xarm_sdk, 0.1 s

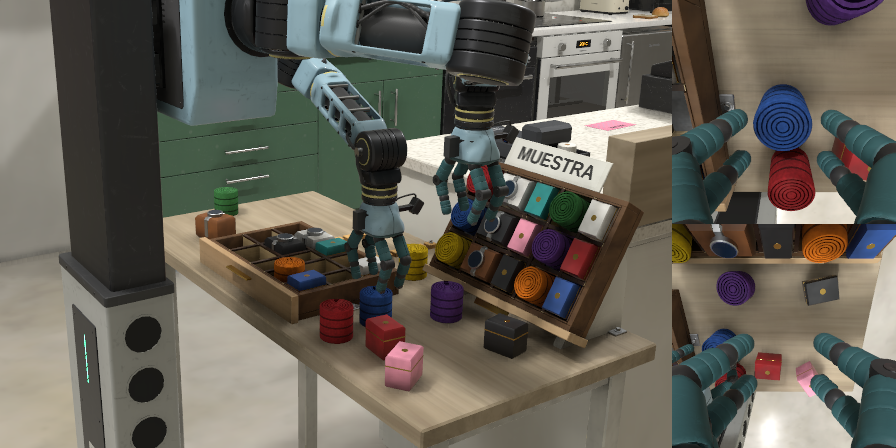R 383 -257 229, 0 0 -100, 1 -100 0, 44, tips 19 -30 131, 19 30 131, -19 30 131, -19 -30 131. L 306 -124 87, 0 0 -100, 0 -100 0, 54, tips 19 35 131, 19 -35 131, -19 -35 131, -19 35 131. Base. Camera -554 -1282 662, 53 79 -32, 83 -55 1
right.set_servo_cartesian([383.4, -257.1, 228.8, -179.9, 0.2, 0.7])
right.set_gripper_position(332)
right.move_thumb(18.6, -29.8, 131.2)
right.move_index(18.6, 30.0, 131.4)
right.move_middle(-18.6, 29.6, 130.6)
right.move_ring(-18.6, -30.3, 131.2)
left.set_servo_cartesian([305.6, -124.4, 87.4, 179.9, 0.2, 0.2])
left.set_gripper_position(410)
left.move_thumb(18.8, 35.1, 130.6)
left.move_index(18.6, -35.0, 130.9)
left.move_middle(-18.6, -35.2, 130.9)
left.move_ring(-18.6, 35.5, 130.8)
base.move(0.0, 0.0, 0.0)

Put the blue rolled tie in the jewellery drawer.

right.set_servo_cartesian([383.4, -257.2, 228.9, -180.0, 0.2, 0.7])
right.set_gripper_position(331)
right.move_index(18.6, 29.9, 131.5)
right.move_middle(-18.6, 29.4, 130.6)
right.move_ring(-18.6, -30.2, 131.3)
left.set_servo_cartesian([305.5, -123.5, 87.8, 179.9, 0.2, 0.2])
left.move_thumb(18.4, 35.4, 130.8)
left.move_index(18.6, -35.6, 130.8)
left.move_middle(-18.6, -35.8, 130.8)
left.move_ring(-18.6, 35.8, 130.8)
base.move(0.1, -0.1, 0.0)
